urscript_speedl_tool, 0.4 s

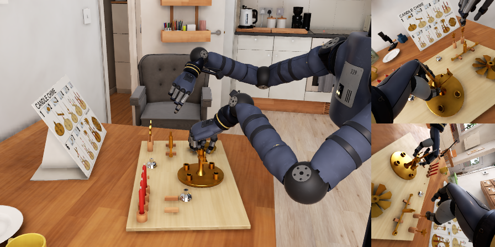R -26 406 1255, -43 90 -3, -10 -8 -99, 19, tips 15 23 124, 16 70 125, 7 43 75, -10 40 66, -21 39 59. L 55 479 1054, -3 96 28, 99 7 -12, 17, tips 15 -24 125, 16 -69 125, 6 -43 73, -10 -39 64, -22 -39 58. Base. Camera 592, 0 35 94, 100 -1 0

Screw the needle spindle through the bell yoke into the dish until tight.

speedl(in_tool([0.000, 0.000, 0.000, 0.00, 0.00, 0.00]), a=5) # right
rq_move(205) # right
set_thumb([0.000, 0.000, 0.000]) # right
set_index([0.000, 0.000, 0.000]) # right
set_middle([0.000, 0.000, 0.000]) # right
set_ring([0.000, 0.000, 0.000]) # right
set_little([0.000, 0.000, 0.000]) # right
speedl(in_tool([-0.001, 0.004, 0.002, 0.38, -0.08, -1.35]), a=5) # left
rq_move(233) # left
set_thumb([-0.003, -0.018, 0.000]) # left
set_index([-0.002, 0.011, 0.000]) # left
set_middle([0.002, -0.002, 0.002]) # left
set_ring([0.000, -0.002, 0.003]) # left
set_little([0.002, 0.001, 0.004]) # left
set_base([0.000, 0.000, 0.000])
